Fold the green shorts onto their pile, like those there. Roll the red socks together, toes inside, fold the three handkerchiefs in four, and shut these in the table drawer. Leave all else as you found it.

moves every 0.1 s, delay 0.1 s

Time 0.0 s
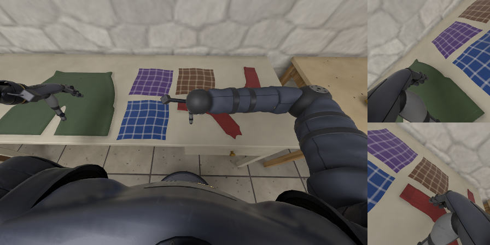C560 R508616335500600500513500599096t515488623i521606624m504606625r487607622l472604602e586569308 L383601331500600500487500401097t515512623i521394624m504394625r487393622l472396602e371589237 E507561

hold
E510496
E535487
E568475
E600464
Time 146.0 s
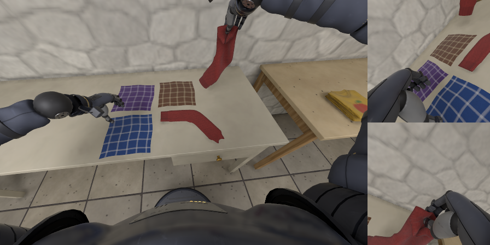C554 R542547398506593537514463592000t516547621i522559626m504556625r487552622l472554609e599519306 L423604342504599514474514405070t515496624i521411625m504411625r488411622l473410609e360554253 E495555

hold
hold
hold
hold
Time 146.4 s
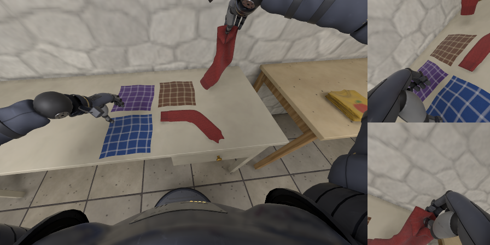C554 R542547398506593537514463592000t516547621i522559626m504556625r487552622l472554609e599519306 L423604342504599514474514405070t515496624i521411625m504411625r488411622l473410609e360554253 E495555

hold
hold
hold
hold
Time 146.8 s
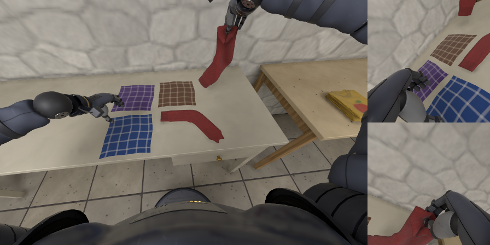C554 R542547398506593537514463592000t516547621i522559626m504556625r487552622l472554609e599519306 L423604342504599514474514405070t515496624i521411625m504411625r488411622l473410609e360554253 E495555

hold
hold
hold
hold
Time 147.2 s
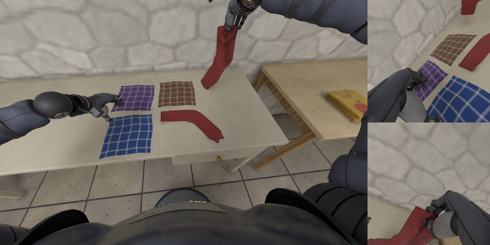C554 R542547398506593537514463592000t516547621i522559626m504556625r487552622l472554609e599519306 L423604342504599514474514405070t515496624i521411625m504411625r488411622l473410609e360554253 E495555

hold
hold
hold
hold
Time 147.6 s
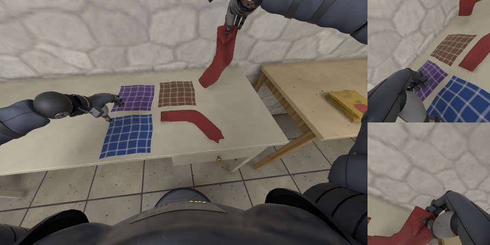C554 R542547398506593537514463592000t516547621i522559626m504556625r487552622l472554609e599519306 L423604342504599514474514405070t515496624i521411625m504411625r488411622l473410609e360554253 E495555

hold
hold
hold
hold
